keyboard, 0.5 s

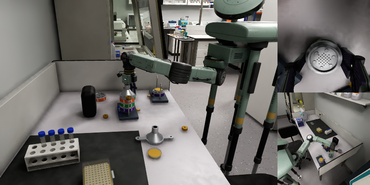R -54 489 1146, 0 100 0, 50 0 87, 79. Base. Camera 1312, 0 38 93, 100 -1 0

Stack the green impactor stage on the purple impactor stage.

> d72 r60 w10 x10
